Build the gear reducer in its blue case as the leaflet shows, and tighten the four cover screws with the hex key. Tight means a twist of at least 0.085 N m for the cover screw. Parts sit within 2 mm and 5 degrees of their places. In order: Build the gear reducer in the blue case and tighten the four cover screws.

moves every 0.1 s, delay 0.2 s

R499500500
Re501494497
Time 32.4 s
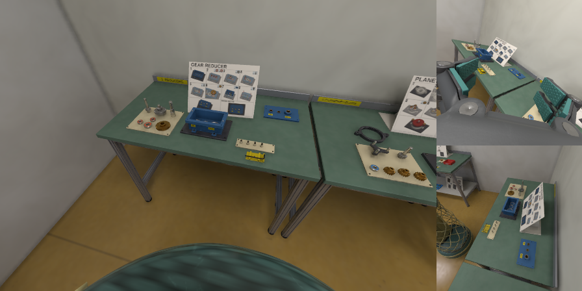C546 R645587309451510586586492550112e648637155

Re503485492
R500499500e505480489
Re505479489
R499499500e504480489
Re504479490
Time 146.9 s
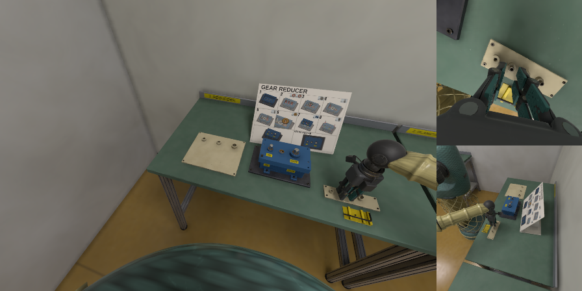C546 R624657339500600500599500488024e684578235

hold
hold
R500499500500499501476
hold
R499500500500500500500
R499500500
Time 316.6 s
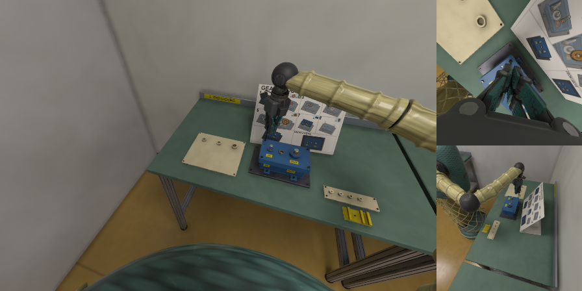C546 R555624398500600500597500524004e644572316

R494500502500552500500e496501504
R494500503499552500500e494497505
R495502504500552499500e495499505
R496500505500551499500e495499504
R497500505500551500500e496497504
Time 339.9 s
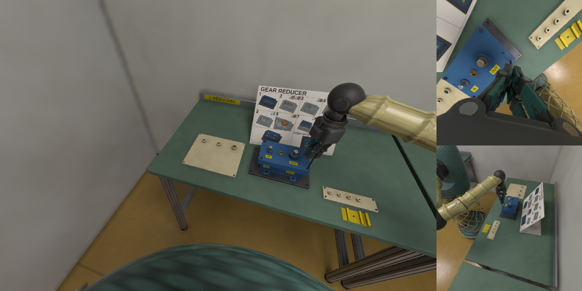C546 R587624360499600501527501404004e674574275

R504500495500450500500e503501494
R505500497500450500500e502500495
R505500498500450500500e502501495
R505499499500450500500e502501496
R505499499500450500500e502500496
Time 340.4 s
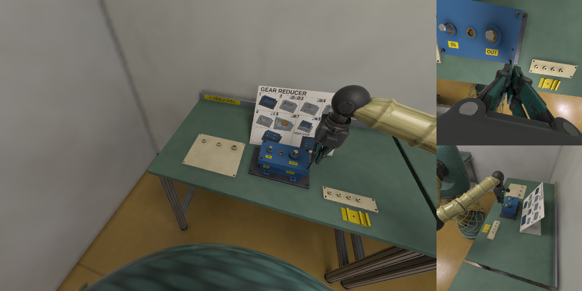C546 R590624358499600501594501465004e675575272

R505499501500450500500e501500496
R505500502500450500500e501500498
R505500503500450499500e501501499
R504500504500450500500e500501500
R503499505500450500500e500500501
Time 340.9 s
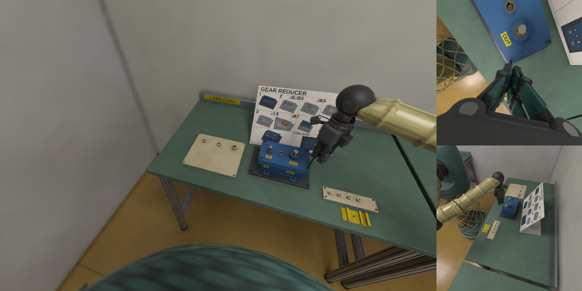C546 R593623358499600500584501555004e676575270

R502499505501450500500e499500502
R501500505501450500500e499501501
R500499506500450500500e498501505
R499499506500450500500e497501506
R498500506500449499500e498502505
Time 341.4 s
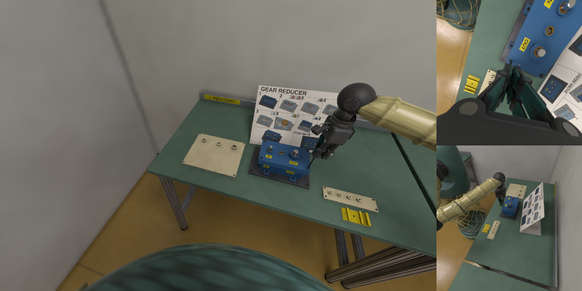C546 R594623361499600501506499600004e676576270

R497500506500449499500e498500506
R495500505500448500500e497500507
R494500504500448500500e497503506
R494499503500448500500e498503505
R494500502500448500500e497500506
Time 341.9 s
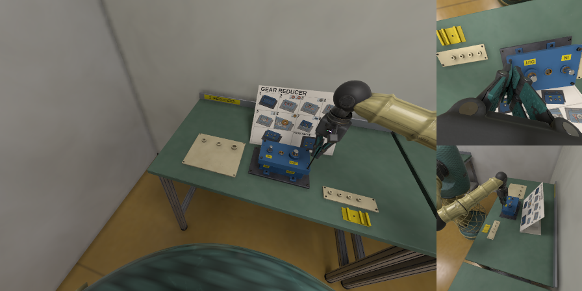C546 R593623364499600500421499562004e674575274

R494502501500449500500e499500503
R495503500500464500500e500501501
R497505500500484500500
R501504500500512500500
R504502500500536500500
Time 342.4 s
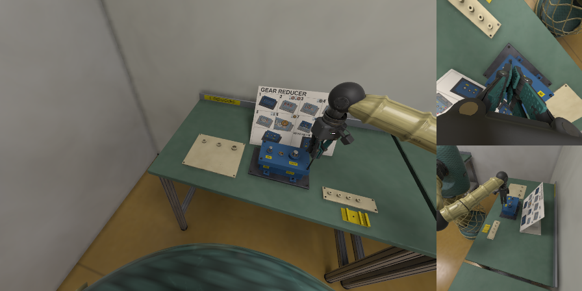C546 R590625364499600500401499486004e673578276

R505501499501548500500e502503495
R505500498500551500500e503503494
R505500497500552500500e502501495
R504500496500552500500e502499495
R503500495500552500500e503500493
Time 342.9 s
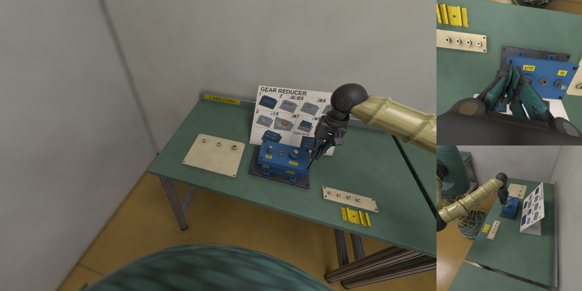C546 R593625364499600500416499555004e674577274

R502500494500552500500e502499495
R501500494500552500500e501498496
R499499494500551500500e503501494
R498500494500551500500e501499497
R497500494500550501500e500500498
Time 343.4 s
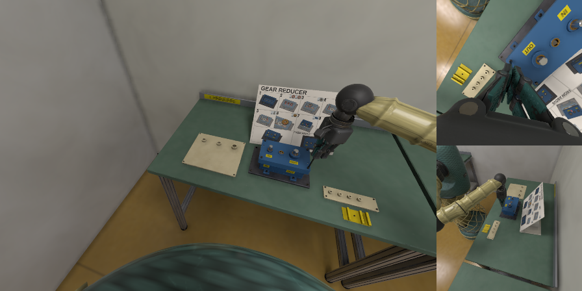C546 R595625361500600501498499600004e675576271

R496500495500550501500e502500496
R495500495500550501500e500500499
R494499496500550501500
R494499497500549501500
R493499498500549501500e499500502
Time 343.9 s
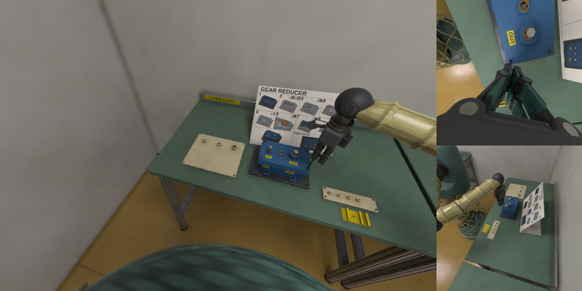C546 R593626358500600501580500561004e676577270

R493500499500550501500e498502504
R493500500500550501500
R493500502500549501500
R493499503500549501500
R494499504500550500500
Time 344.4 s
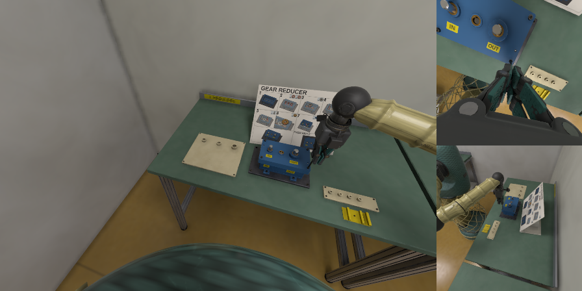C546 R590624358500600501596501472004e675575271

R495500504500551500500
R496500505501552500500
R497499506501552501500
R498499506501552501500e498512505
R499499506500552500500e497515505
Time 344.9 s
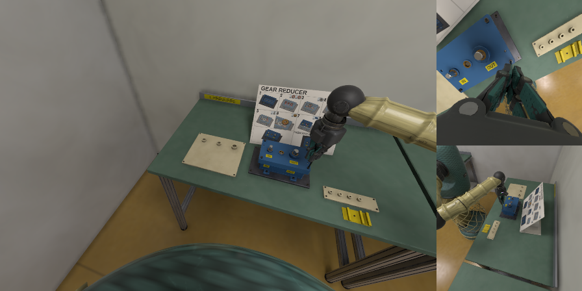C546 R588625360500600500534500406004e674572274

R500500506500551500500e498507504
R500500505500538501500
R499500502501518500500
hold
hold
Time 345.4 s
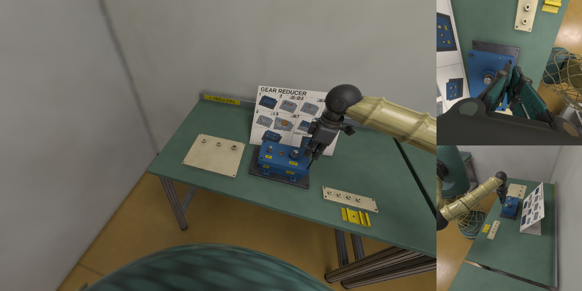C546 R588626363499600500454499411004e673576276

hold
R499497500500501501500
R499494500500499501500
R498494498500481500500
R498496495501460500500e501499498
R499498494500450500500e502501496
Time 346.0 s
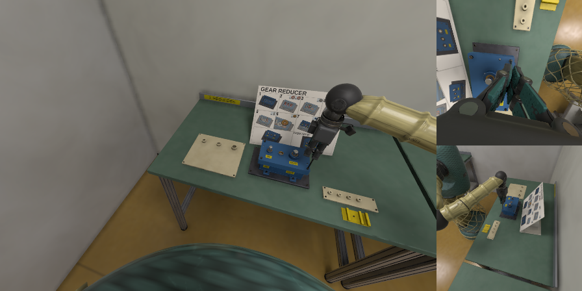C546 R588625363499600500453500412004e673575276

R500499493500448500500e501501496
R500500494500448500500e502502495
R501500494500449500500e502502495
R503499495500450500500e502500495
R504499496500450500500e503500494
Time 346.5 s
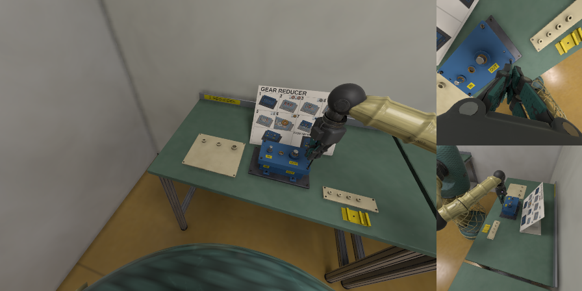C546 R587623360499600501537501407004e674575274

R505500496500450500500e502501494
R505500497500450500500e502500495
R505499499500451500500e501500496
R505499500500450500500e501502497
R506500501500450500500e501501497
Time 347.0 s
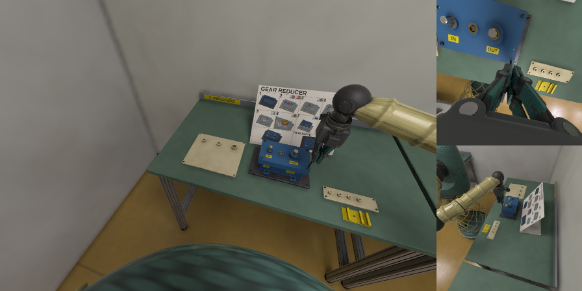C546 R590623357499600500597501474004e675575271

R506501501500450500500e501501497
R505500503501450500500e500501499
R504500504501450500500e500501499
R503499504500450499500e499502502
R502499505500450499500
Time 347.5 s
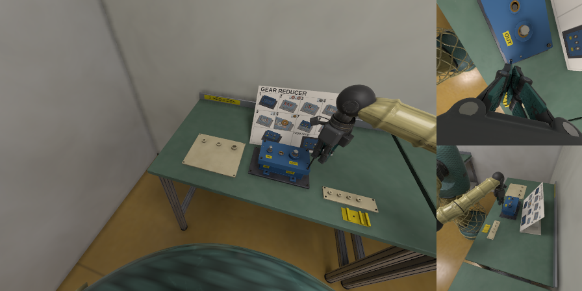C546 R593623358499600500578501562004e676576270

R501501506500450500500
R500499506500450500500e499501503
R499499506500450500500e498502505
R498500506500449500500e498502505
R497499506500448500500e497500507
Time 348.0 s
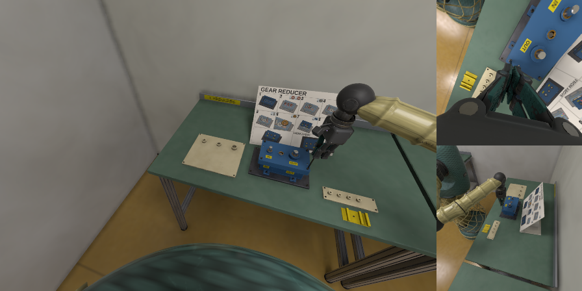C546 R594624361499600500496500600004e675577271

R495500505500448500500
R494500504501448500500
R494499503501448500500
R494500502500448500500
R493500501500448500500
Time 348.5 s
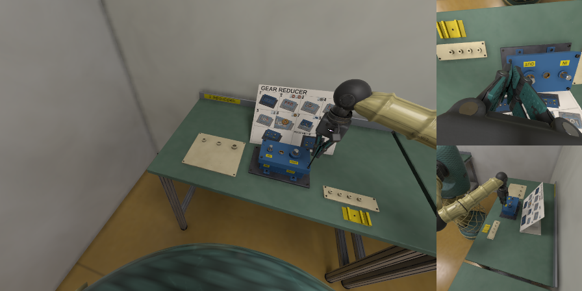C546 R593622364499600500416499554004e674575274

R494503501500463500500
R497506500
R501505499500512500500
R505503499500536500500
R506503499500549500500
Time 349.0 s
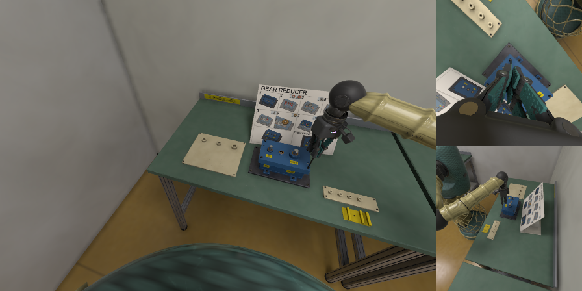C546 R590624365499600500401499486004e673574276

R506503497499552500500
R505503496499553500500
R504504495499554500500
R504503494499553500500
R502503494499553500500
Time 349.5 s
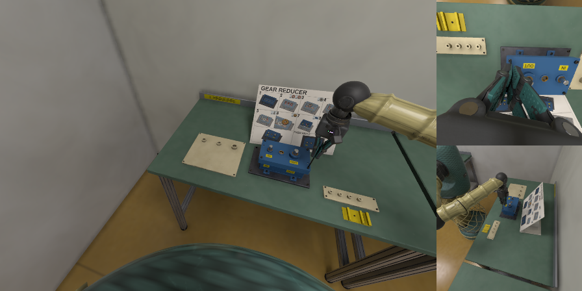C546 R593624364499600501422498562004e674572273

R501503493499553500500
R500503493499552500500
R499503493499551500500
R497503493499551500500
R496503494499551500500
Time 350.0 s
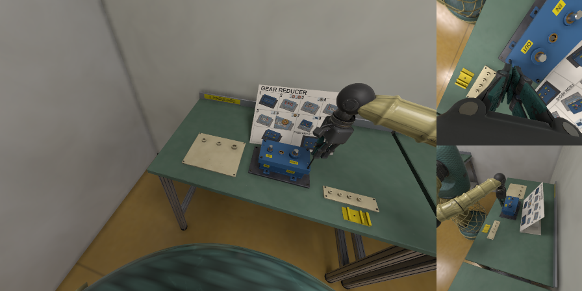C546 R595624361499600501507499600004e676569270

R495503495499551501500
R494503496499551501500
R494503497499551501500
R493502498500550501500
R493502499500550501500
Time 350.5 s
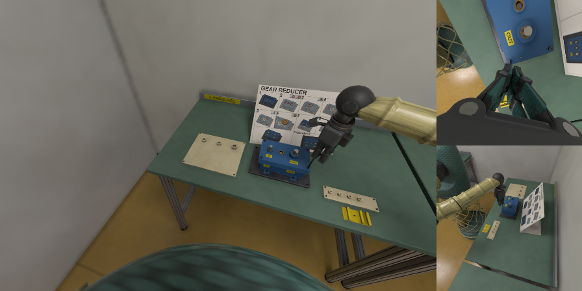C546 R593624358500600500585500553004e676566270

R493502500500551501500
R493502502500551501500e500541507
R493502503500550500500
R495503504500558501500
R496503505500559501500
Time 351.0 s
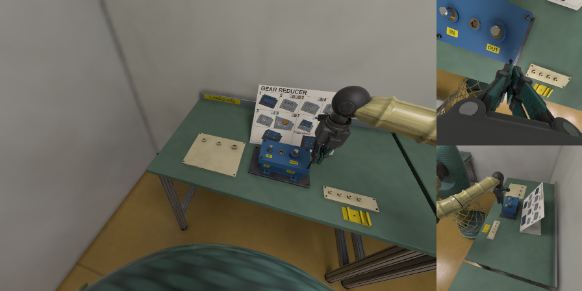C546 R590624358500600501595500470004e675567271

R496503505500554500500
R497503505500553499500
R498503506499553500500
R500503506499553501500
R501503506500552501500
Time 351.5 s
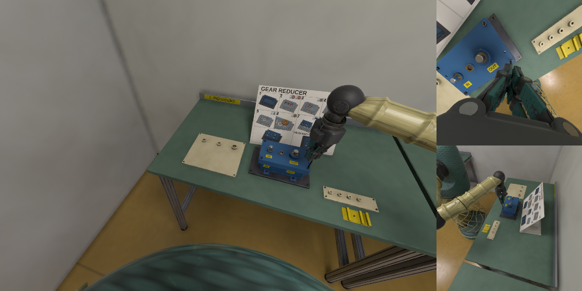C546 R588624360500600501525501403004e674572275

R501503504500539500500
R500503502500519500500
hold
hold
R499499500
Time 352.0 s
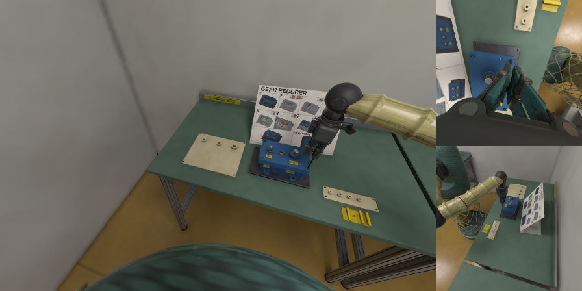C546 R588624363500600501453501412004e673569276

R499495500500498501500
R500491501500485500500
R501490501500471500500e500523503
R501494501500459500500e499525503
R501500501500451500500e500512501
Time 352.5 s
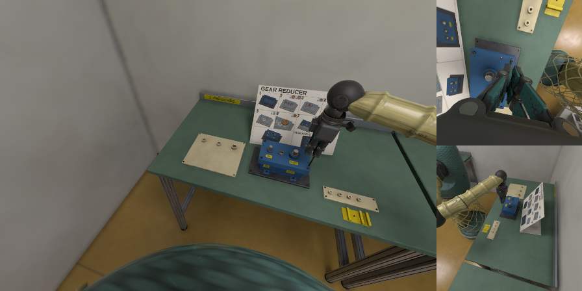C546 R588622363499600501467501406004e673569276

R500499501500449499500
R499499500500449499500
R500499500500448500500
R501500500500448500500
R501500501500449500500
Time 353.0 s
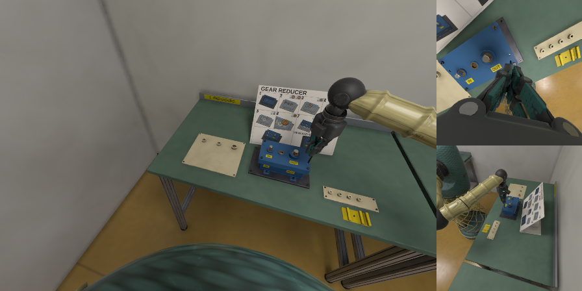C546 R588621364499600500554501416004e673574277

R500500501500449500500
R500499501500448500500
R500499501500448500500
R500499501500448500500
R500500500500449500500
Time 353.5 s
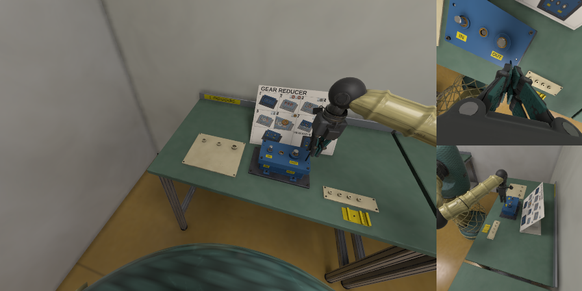C546 R589621364499600500600501497004e673572277

R501500500500449500500
R501499501500449500500
R500499501500448500500
R500500501500448500500
R500500501500448500500
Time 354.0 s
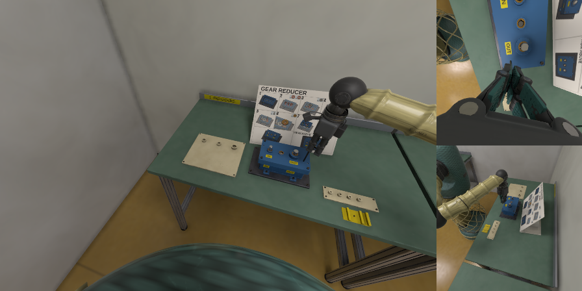C546 R589621364499600500560500580004e673570276

R501499501500449500500
R500500500500448500500
R500500500500448500500
R500500501500449500500
R500499501500449500500
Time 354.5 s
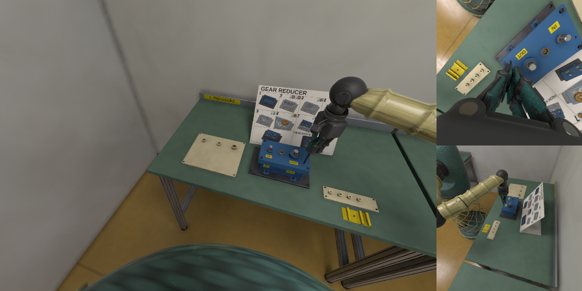C546 R590621365499600500468500595004e673569276

R500500501500449500500
R500500500500448500500
R501502501500451500500
R501503501500456500500
R501503501500471500500
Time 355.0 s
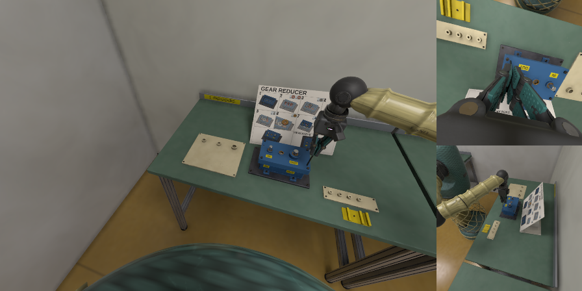C546 R590621365499600500404499528004e673568276

hold
hold
hold
hold
R498500498501489499500
R497501496501478499500
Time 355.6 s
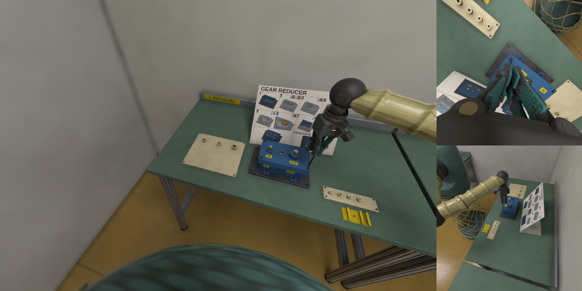C546 R591622366499600500400499494004e673568276

R496502496500474500500
R496503498499475500500
R497504499500485500500
R499504500500495500500
R500504500
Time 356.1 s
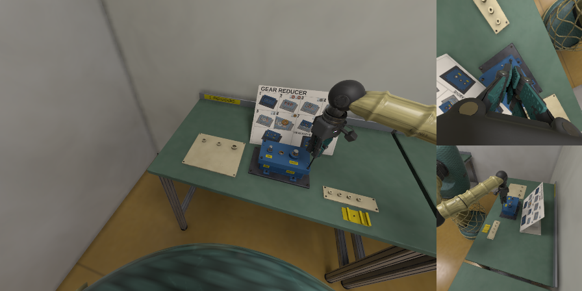C546 R590623364500600500408500460004e673568276

R499504500
R499503500e501505499
hold
hold
hold
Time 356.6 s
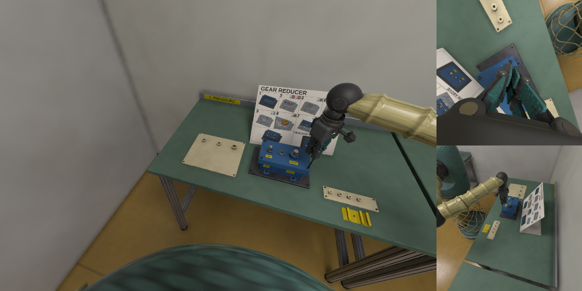C546 R589625364500600500410500456004e673568276

R500501500500502500500
R500501501500507500500
R502501501500525500500
R505501501501543500500e502500496
R506501500501552500500e503501494
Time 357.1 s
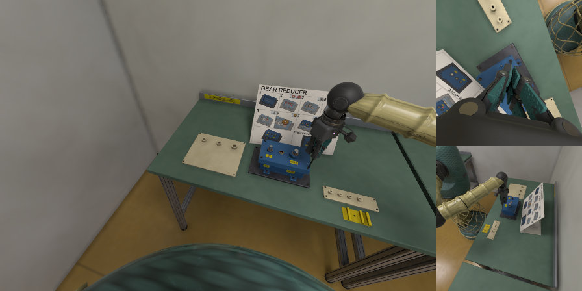C546 R590625364500600500408500460004e673568276

R506501499500554500500e502501496
R506501498500554500500e503500494
R505501497500553500500e502500495
R504501496500553500500
R504501495500552500500
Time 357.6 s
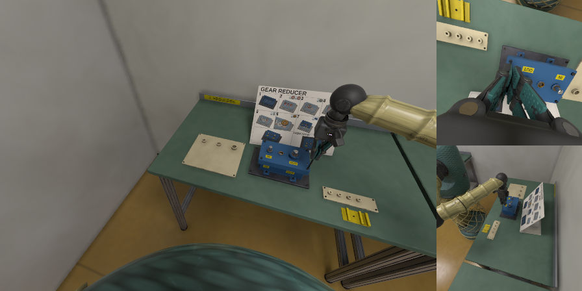C546 R593626364500600501412499547004e674569274

R502501494500551500500
R501501494500551500500e502501495
R500501494500550500500e502501495
R499501494500550500500e501501497
R498501494500551500500e502500496
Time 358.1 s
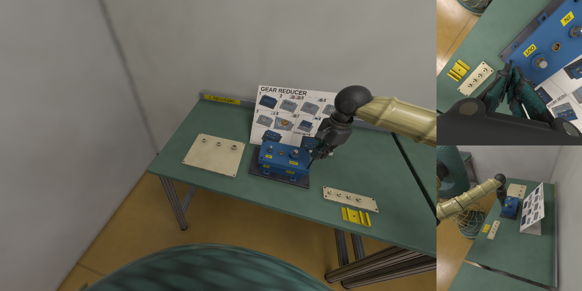C546 R595626361500600501489499599004e675568271

R497501494500551500500e500499499
R496501495500551501500e499499500
R495501496500550500500e500498500
R494501497500551500500e500499501
R493501498500551500500e499499503
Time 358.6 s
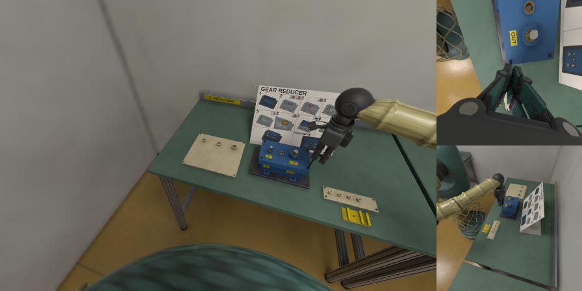C546 R593625358500600501574499567004e676568269

R493501500500551501500e499499503
R493501501500550501500e498500505
R494501502500550501500e497499506
R494501503500550501500e497498506
R494501504500550500500e499499504
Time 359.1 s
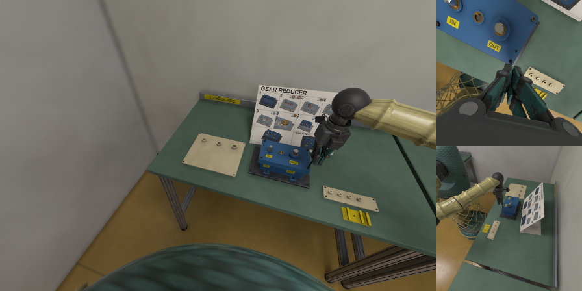C546 R590626357500600501598500479004e675567271

R495501505500551500500e497499507
R496501505500551500500e499499504
R497501506501552501500e498498504
R498501506501552500500e499499503
R500501507500553500500e499498503
